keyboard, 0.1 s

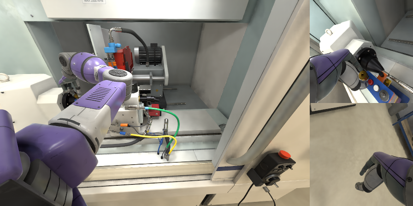R 329 816 -272, -32 88 -36, 90 40 16, 13, tips 14 27 125, 15 67 125, 6 43 74, -10 40 66. L -460 274 540, 1 100 0, 94 -1 -35, 19, tips 15 -23 124, 15 -71 126, 6 -44 73, -10 -41 65. Base. Head 37 31. Camera 1456, 0 52 85, 100 0 0

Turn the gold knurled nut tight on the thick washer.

R> x1 L> q10 x1
